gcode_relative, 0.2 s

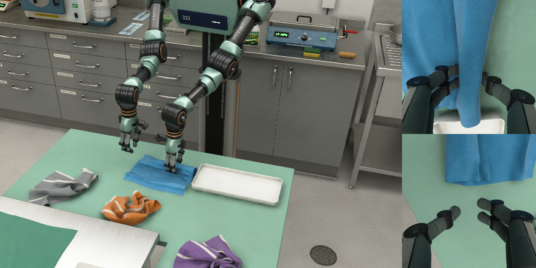R 599 -96 914, 0 -1 -100, 100 -2 0, 24, tips 0 -21 145, 12 20 146, -12 20 146. L 599 98 874, 0 0 -100, -100 3 0, 24, tips 0 23 146, 12 -19 147, -12 -18 147. Base. Camera 1762 703 1884, -77 -33 -55, -40 92 1

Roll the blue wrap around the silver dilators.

T1 G91 G1 X0.0 Y0.0 Z0.0 A0.0 B0.0 C0.0 S24.6
T2 G91 G1 X3.3 Y-0.2 Z-2.4 A0.0 B0.0 C0.0 S9.5
